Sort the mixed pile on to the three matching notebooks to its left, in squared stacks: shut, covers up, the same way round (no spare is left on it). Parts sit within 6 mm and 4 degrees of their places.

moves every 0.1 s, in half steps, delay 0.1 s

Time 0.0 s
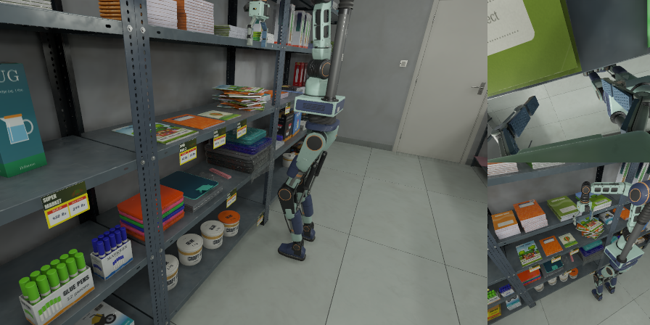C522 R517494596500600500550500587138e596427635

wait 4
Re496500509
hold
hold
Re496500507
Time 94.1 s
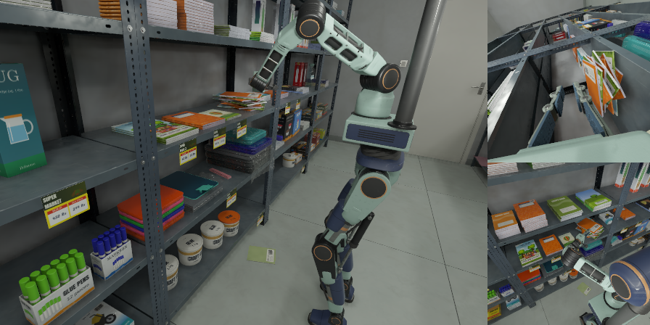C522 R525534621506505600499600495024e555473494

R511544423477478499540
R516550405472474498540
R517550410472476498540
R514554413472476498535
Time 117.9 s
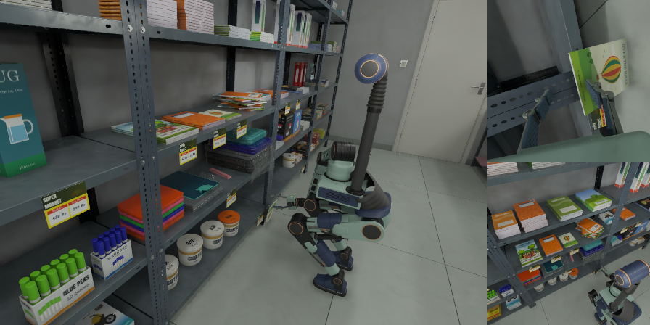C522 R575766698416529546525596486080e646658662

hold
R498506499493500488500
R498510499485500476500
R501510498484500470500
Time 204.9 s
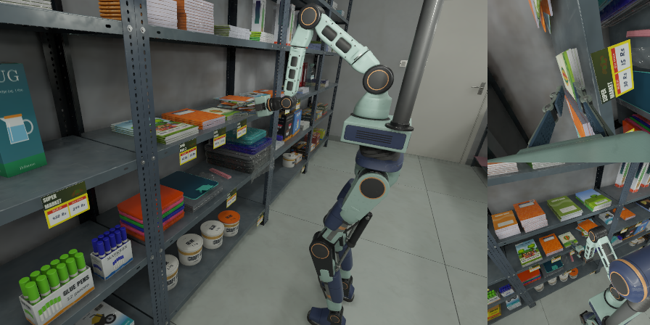C522 R502568593415526547523597487024e571462550

R554470577508506510500e520502535
R550474591507506512500e519508539
R549472588505506511500e523508542
R551468589506506509500e528502538
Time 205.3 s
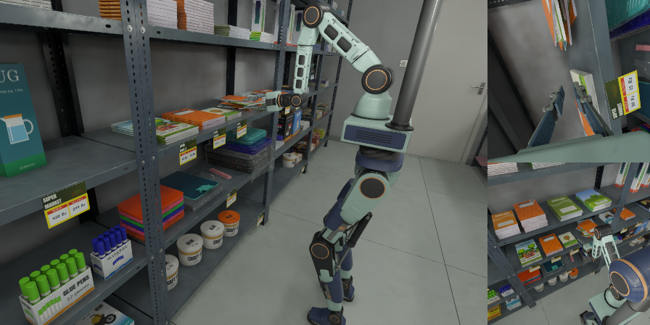C522 R514561609416517551515599491024e576462558

R549468588506506506500
R549466588502508504500
R549464588501508503500
R550464584500506500500
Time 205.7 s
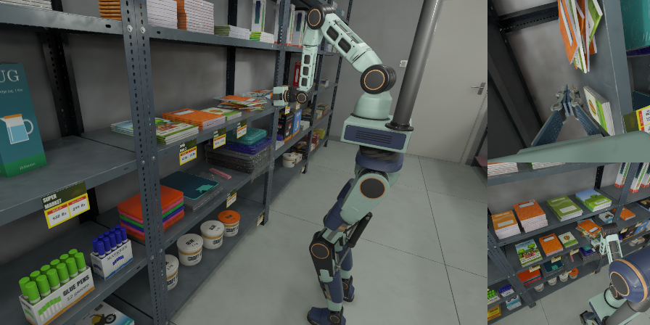C522 R525554629418512555510599493000e584460565

R549464585499506497500e533482512
R550460587499506497500e531484508
R544466578499506497500
R528478548
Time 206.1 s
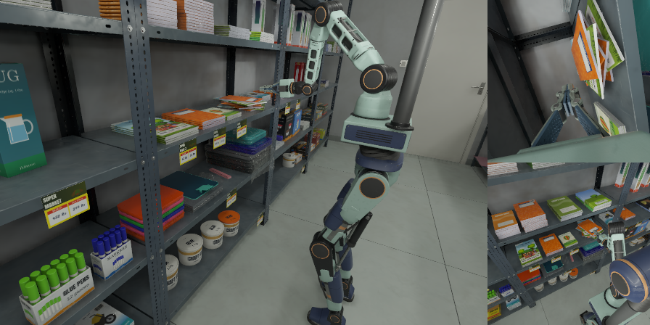C522 R536546647420514558511599492000e592457568

hold
R500500500500502500500
hold
R495504504498502499500
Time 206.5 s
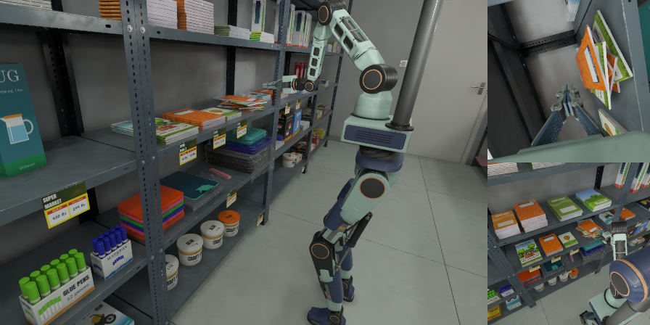C522 R538544651421514559511599492000e593456568

R468516522494510494500
R440532544491520489500
R426538554487524487500
R426538557486526486500e446526481
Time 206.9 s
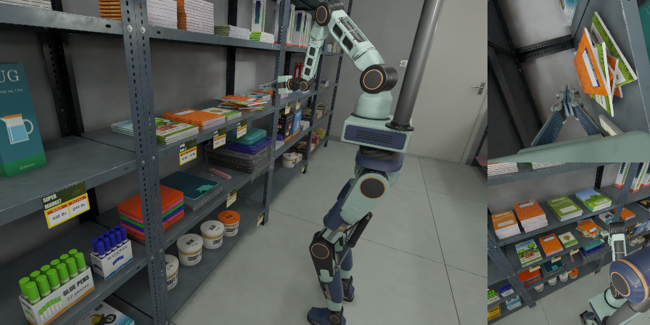C522 R529549658428521566516598486000e586459566

R430538554486528486500
R426538554484526487500
R430540552483526489500
R437540547485524490500
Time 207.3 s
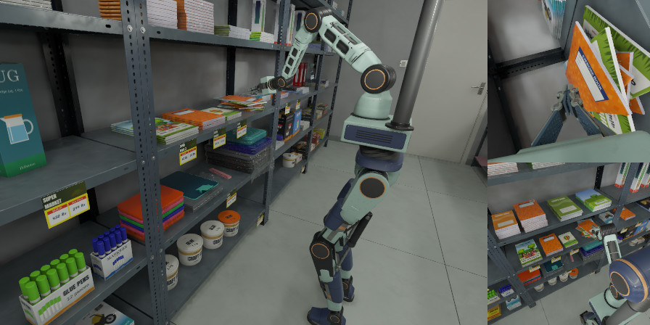C522 R513557671444535575521594472000e574469564

R452544528490514493500
R475546512495508497500
R506528492
R524518471e497488483
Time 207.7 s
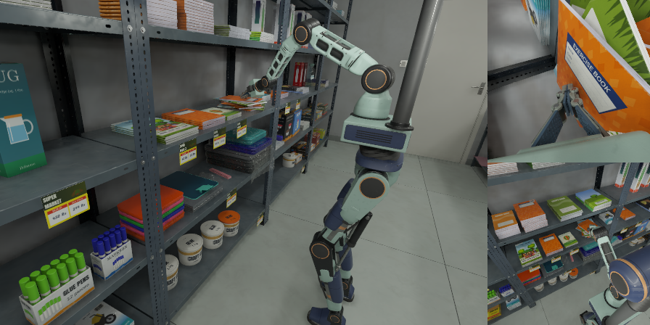C522 R505564677453541578521591464000e568477562

R536518464e504478483
R540518462e507476486
R539518463e509476487
R535518466e508478488
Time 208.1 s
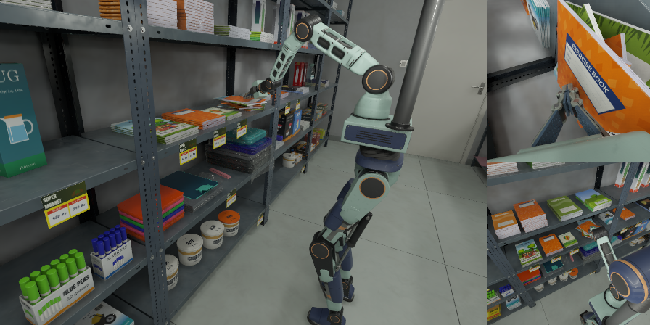C522 R512564670453540578520592465000e569471559

R524518478e504488493
R511518491
hold
hold
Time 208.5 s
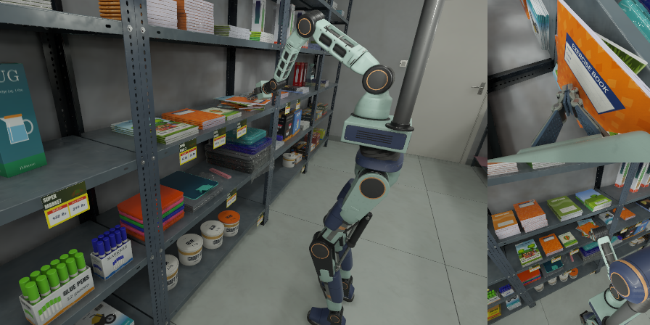C522 R516564666453540578520592465000e570469558

R505488496
R506464492497502498524
R510464471505512503500
R521488444511524505500
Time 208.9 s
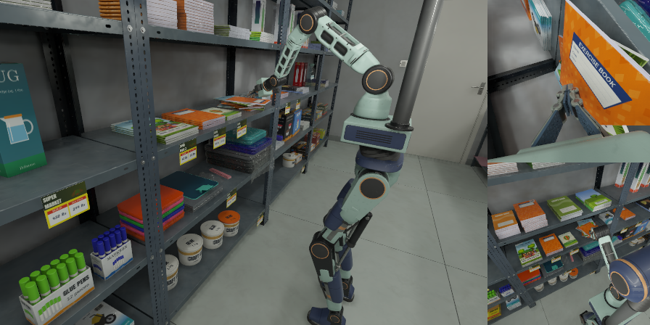C522 R518559663456540580519592464007e570465553

R524500432516530506500
R528500437517532507500e436532395
R531500436518534505500
R530500433518534502500
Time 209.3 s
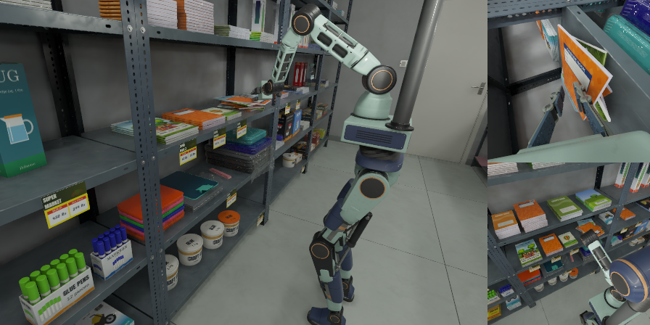C522 R523558649473528592507596473024e558470531

R528500432518534502500
R529502435518532502500
R528510440521532502500
R527522446522530500500
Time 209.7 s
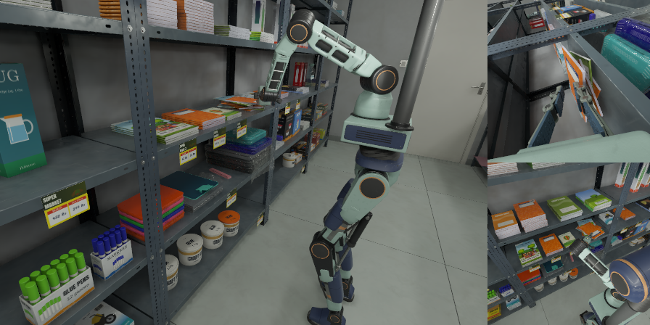C522 R530558635495515599500599485024e551479514

R517546468523520498500
R509562494523508498500
R506546523
R504516541504500501500
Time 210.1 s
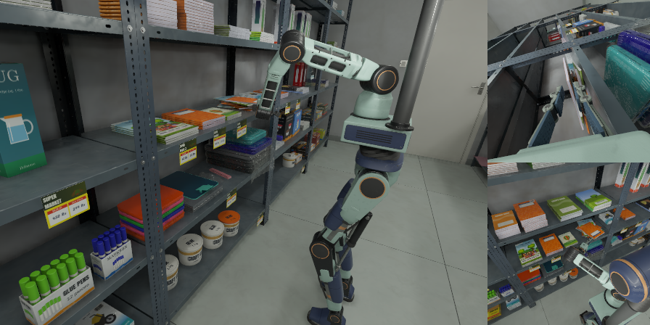C522 R532569633504500600500600500024e545497514

R504498551
R502500547
R500502529
hold
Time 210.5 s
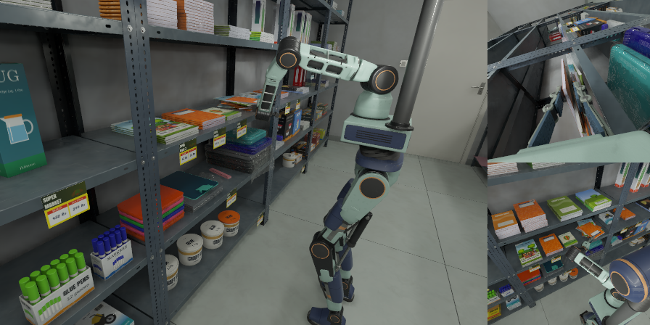C522 R532569642504500600500600500024e545499520

R500498500
R500498500500500500476
R500500500
R500502500
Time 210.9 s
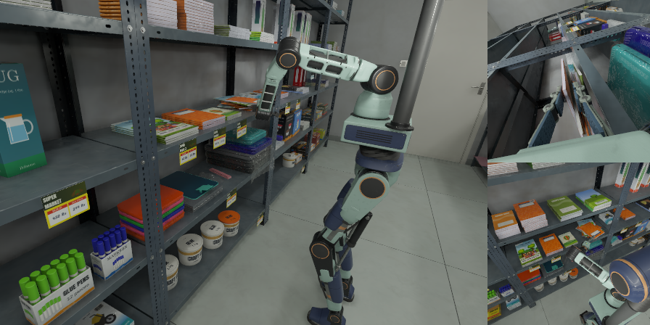C522 R532568642504500600500600500013e545499520

hold
hold
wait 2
R499506497
R499500497
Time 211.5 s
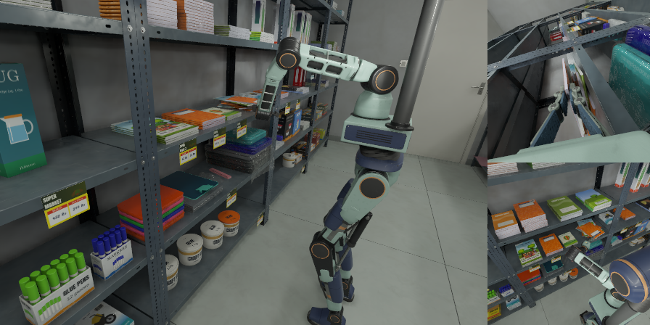C522 R532568642504499600500600501006e545499520

R499482497500500500500
R500466500503500499500
R502470501
hold
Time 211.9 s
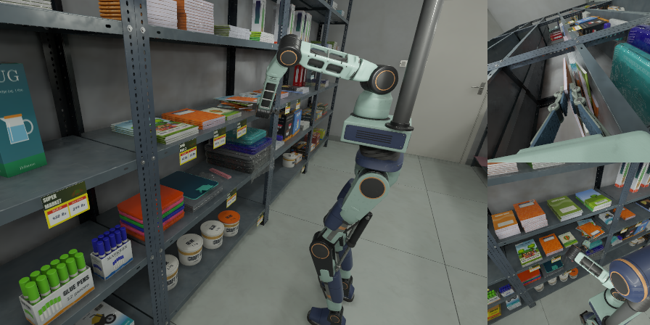C522 R532563642504499600501600501006e546495519

R498498499
hold
R500498500503500502500
hold
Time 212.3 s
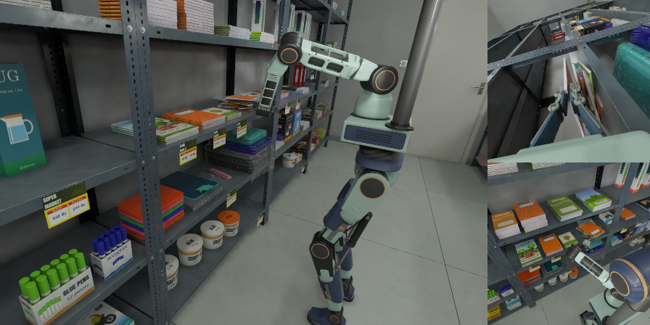C522 R532563642504499600501600501006e546495519

R508498506503492502500
R524500514503478502500
R540500519502470501500
R543502522502468501500
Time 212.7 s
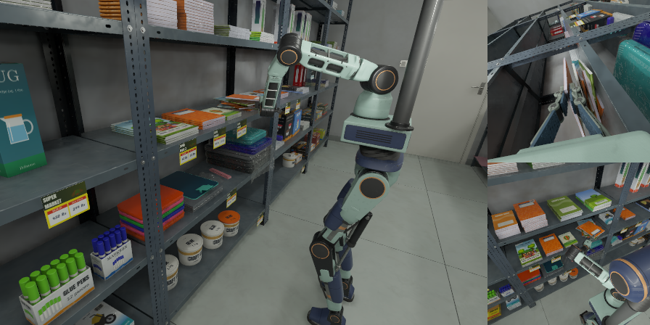C522 R535563644492498600500600502006e545497518

R541502525502470501500e496528528
R535502526502470501500
R534500528503468502500
R532502528503468502500
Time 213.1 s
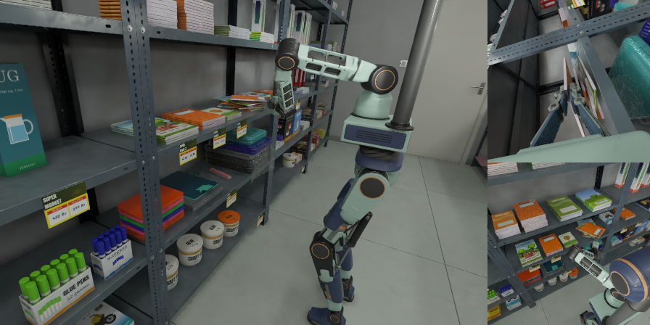C522 R544563650463498593499600502006e545503528

R529504532502468501500
R528502533502468501500
R524500533501468503500
R521500533502470504500e526548577
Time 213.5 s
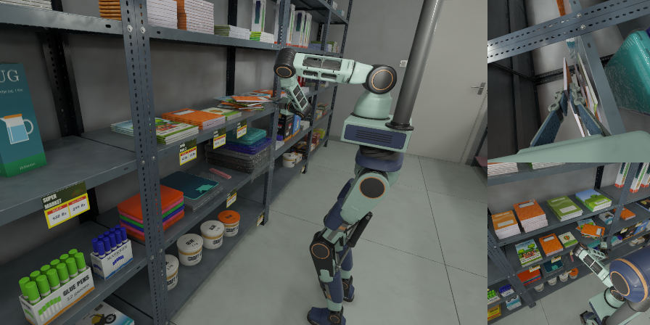C522 R550565656443499582500600502006e548512546

R518498534503470502500e532550579
R517500536502468501500e540548580
R516498537501466503500e548546580
R513500535502468504500
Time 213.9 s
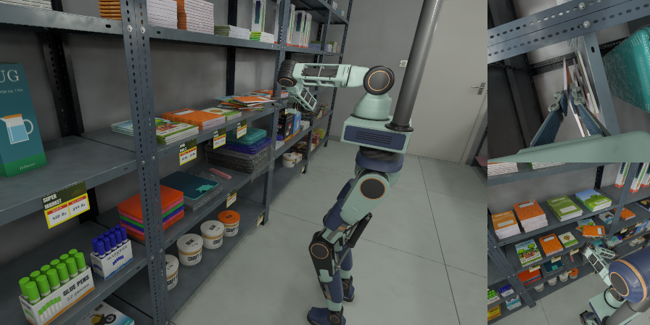C522 R554565664421499562499600501006e557523564

R508500534502468504500
R507500533501468503500
R505500532502468501500e570508571
R504500534502468501500e581500573
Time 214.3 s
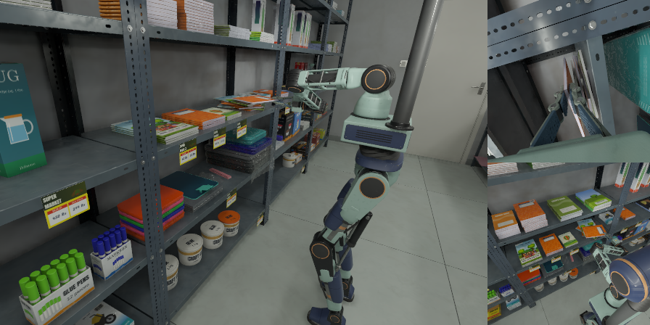C522 R555566670409498541499600501006e572529581

R502502530501474503500e574500559
R500514522499480502500e562504541
R500516514498488499517e543504526
R500508507e518500512
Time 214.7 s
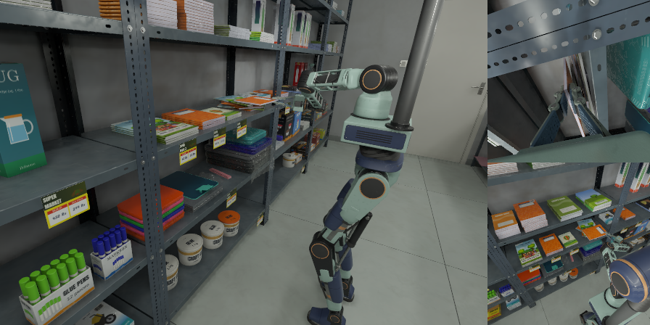C522 R555569676403498522498600501007e587531592

hold
hold
hold
R500500500
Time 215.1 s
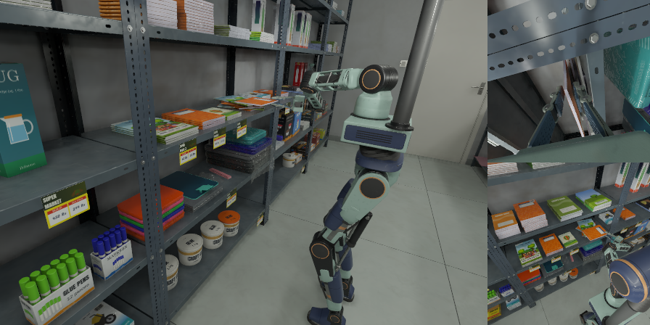C522 R555569676402499522499600500024e587530592

R523500494e508486506
R566500484499500497500e531470523
R568490473499508497500e513442513
R522476460498520496500
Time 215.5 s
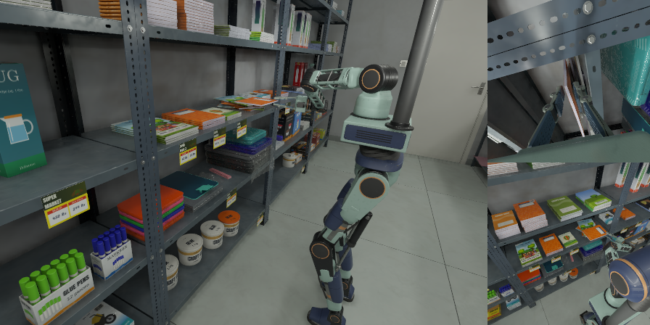C522 R564569674403500524500600500024e590523594

R476464446499528494500
R465464441499532494500e429384441
R468464443498532496500e445386439
R469466446497530498500e440410424
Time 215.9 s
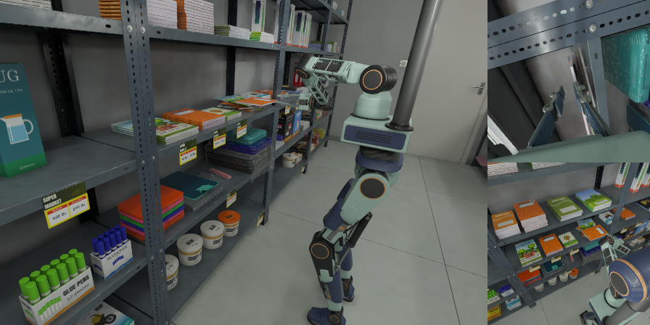C522 R561560662412502548502600499024e574501582

R465470445496532495500e441424412
R465472448498532496500e450422406
R465472448497532498500e458422400
R462478448497532498500e468428397
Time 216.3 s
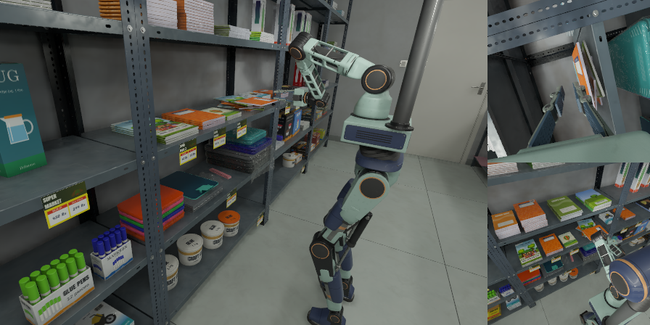C522 R554555652425505566504600497024e563484561

R461482450497534498500e476434395
R462484453497534498500e485440396
R458484451498534499500e492446393
R458486451498534499500e498454395
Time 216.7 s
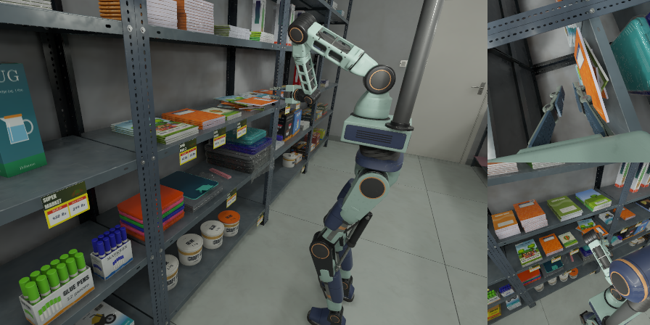C522 R546550641444507583504600494024e559471538

R468490462497526498500e502468422
R483494482e501484462
hold
hold
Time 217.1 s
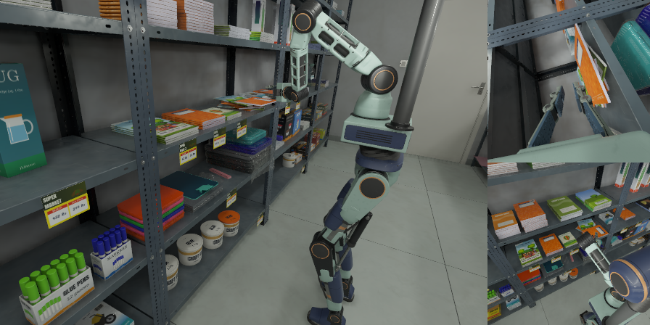C522 R541548635457509590504600492024e559467528

hold
R469520477500516500500
R440542453498530499500
R427554440500532500500
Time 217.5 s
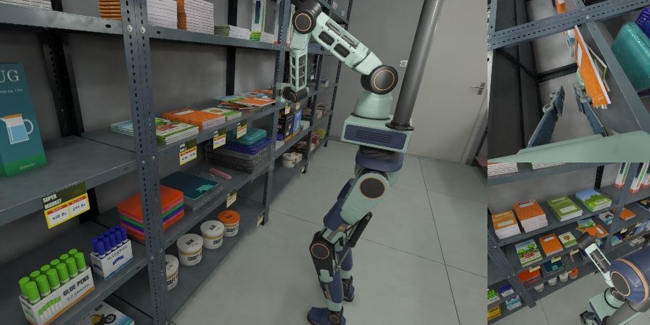C522 R537551632464509593503600492024e556470520

R439558447502530501500
R462568470508520503500
R483570493515510503500
R493546522513502502500
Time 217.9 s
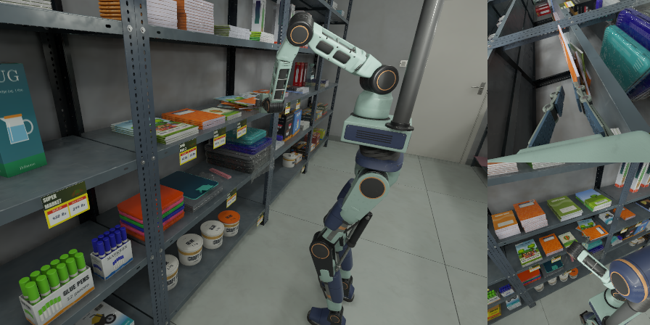C522 R526565623482504598501600496024e548488513

R494514542
R496498550
R492498545
R494500530
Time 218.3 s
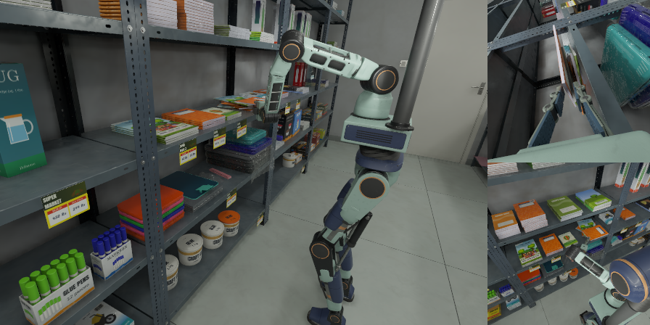C522 R524568632483499598500600501024e546493519

hold
hold
R499498497499500502476
R498500499
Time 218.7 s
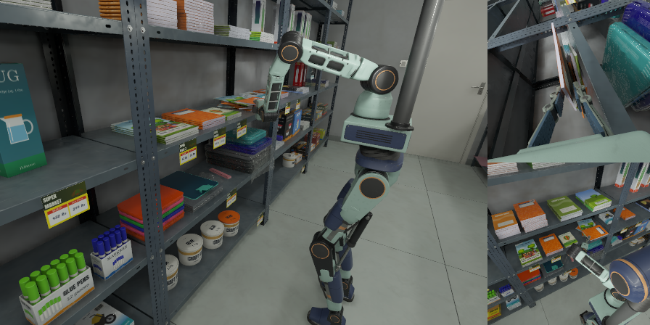C522 R524568634482500598500600500024e546493520

R500502500
hold
hold
hold
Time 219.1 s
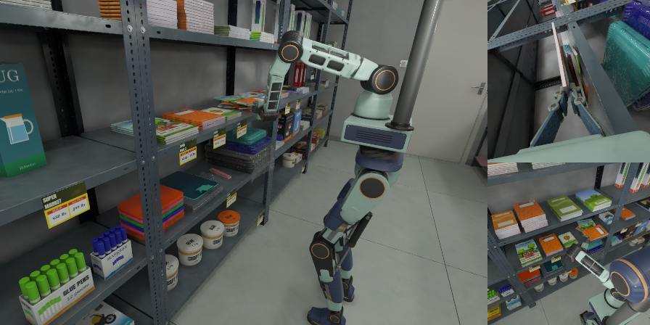C522 R524568634482499598499600501006e546493520

hold
R500502500
R500498500
R500480500500500500500
R500462500503500499500
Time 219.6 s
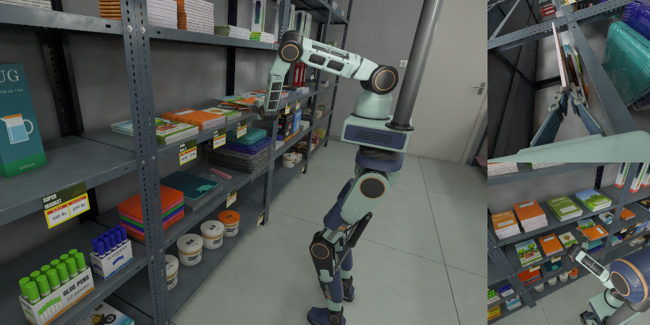C522 R524566634482500598500600500006e546492519

R500468500
hold
hold
R500498500504500501500
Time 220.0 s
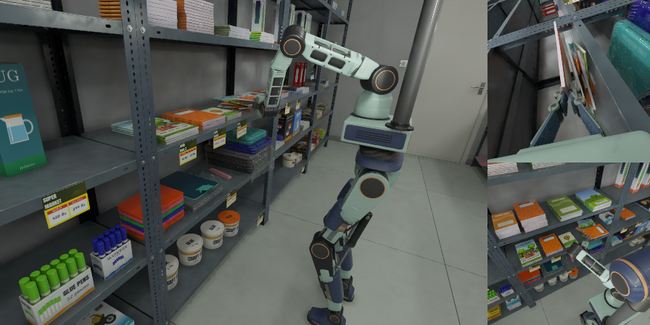C522 R524563634482500598500600500006e547489519

hold
hold
R489498473503486499500e498502477
R476498446503470499500e500498464
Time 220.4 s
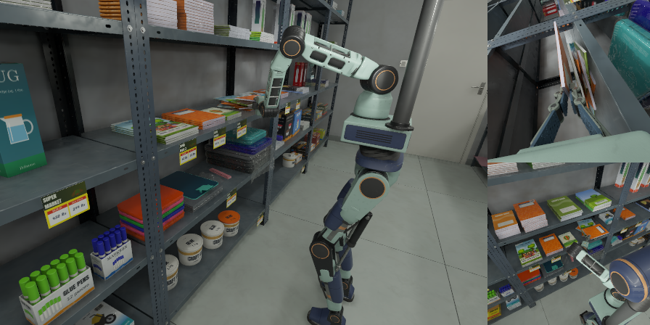C522 R522563630474499596500600501006e547489517

R471498435503464499500e501500467
R472500438502466501500e500502471
R472502438502466501500
R471500435504464501500
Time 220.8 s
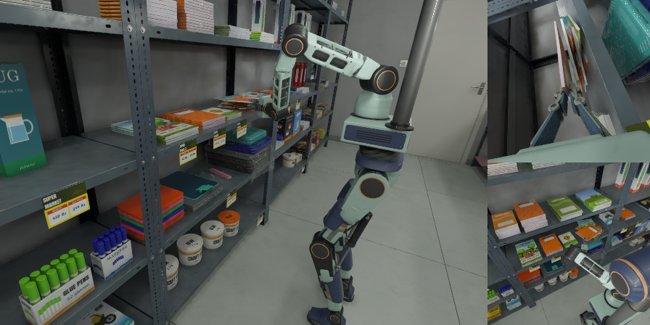C522 R516563617451499587499600501006e548488511

R473498439504464501500
R472498441502466501500
R471498440502466501500e497514486
R472500438503466502500e494522487
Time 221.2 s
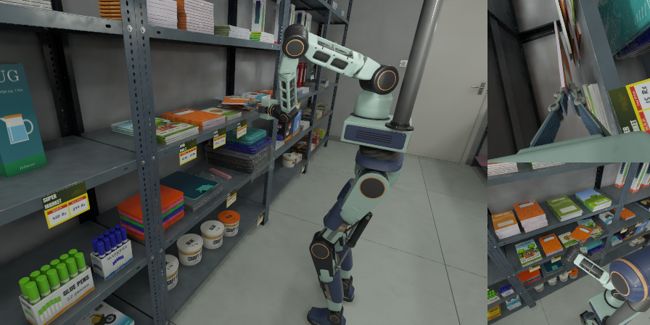C522 R510563603429499570499600501007e547489508

R472500438503464502500e493524493
R472498438503464502500e493522493
R472498438503464502500e493524493
R470500437502464501500e494526494
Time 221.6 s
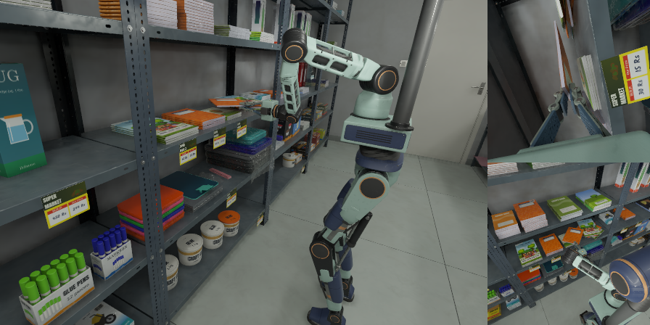C522 R504563589412499547499600501007e546494506

R470502437502464501500e494526494
R473502436502466504500e493530496
R473504436502464504500e492534497
R472506438502464501500e494530498
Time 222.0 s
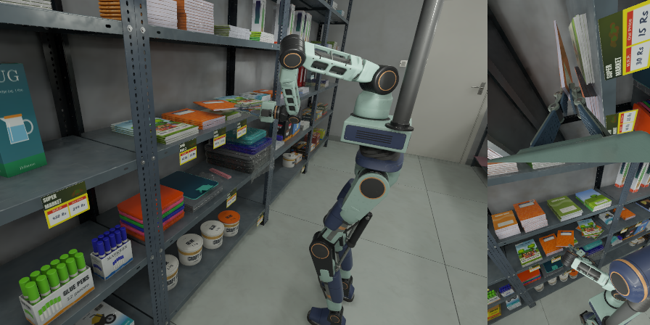C522 R497564575402499521499600501007e545500505

R472506438501464503500e494530498
R473506436501466503500e496530499
R473510436501466503500e496534502
R476516443501468503500e496536499
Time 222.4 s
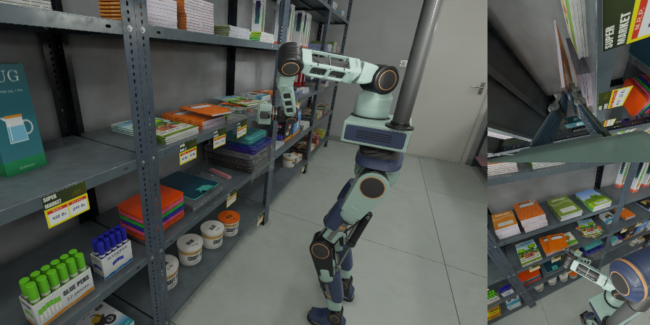C522 R491566561400499493499600500007e544506505

R486530464502480501500e496540502
R496536485499492502517e496534509
R499524497e498524511
R500510500
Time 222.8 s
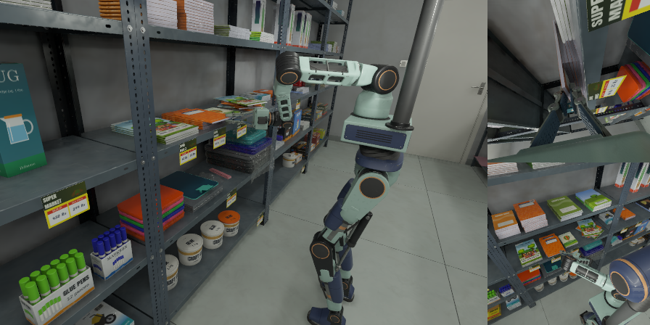C522 R489572556402498482498600499016e543513506

hold
R503500499
R517500504
R534508511501502496500e501452568
